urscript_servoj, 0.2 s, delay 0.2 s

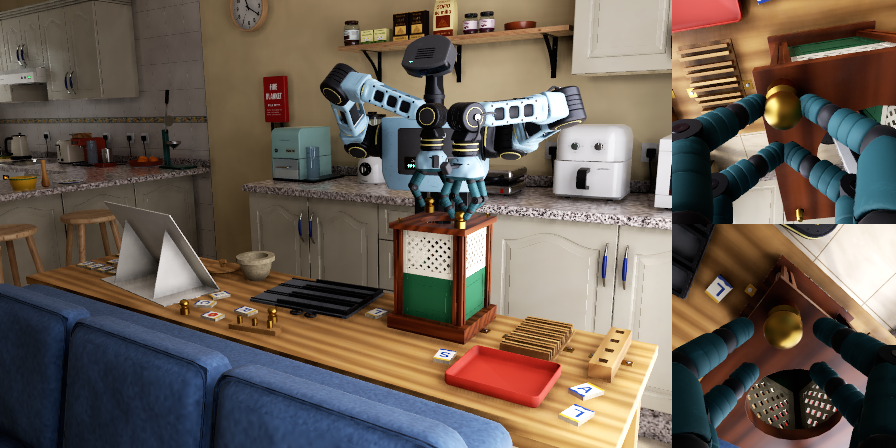R joints 131 1 -112 97 -49 70 143, 362 66 301, 0 -1 -100, -44 90 0, 39, tips 19 -28 131, 19 27 131, -19 27 131, -19 -27 131. L joints 116 37 -111 87 111 -86 114, 520 180 301, 0 -1 -100, -37 -93 1, 19, tips 19 17 130, 19 -18 130, -19 -5 126, -19 5 126. Torso joints 718. Base. Camera 1861 415 556, -90 -38 -20, -38 92 -2
servoj([2.2858, 0.0234, -1.9624, 1.6938, -0.8512, 1.2167, 2.5037]) # right
rq_move(166) # right
set_thumb([0.019, -0.028, 0.131]) # right
set_index([0.019, 0.027, 0.131]) # right
set_middle([-0.019, 0.027, 0.131]) # right
set_ring([-0.019, -0.027, 0.131]) # right
servoj([2.0242, 0.6438, -1.9453, 1.5237, 1.9352, -1.4993, 1.9862]) # left
rq_move(212) # left
set_thumb([0.019, 0.017, 0.130]) # left
set_index([0.019, -0.018, 0.130]) # left
set_middle([-0.019, -0.005, 0.126]) # left
set_ring([-0.019, 0.005, 0.126]) # left
set_torso([0.718])
set_base([0.000, 0.000, 0.0000])

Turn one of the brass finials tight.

servoj([2.1623, 0.0455, -1.8288, 1.7110, -0.9990, 1.3051, 1.7334]) # right
rq_move(167) # right
servoj([1.9719, 0.6464, -1.8884, 1.4568, 1.8963, -1.5423, 1.0299]) # left
rq_move(246) # left
set_thumb([0.019, -0.007, 0.118]) # left
set_index([0.019, 0.021, 0.106]) # left
set_middle([-0.019, 0.019, 0.109]) # left
set_ring([-0.019, -0.019, 0.109]) # left
set_base([0.000, 0.000, 0.0003])
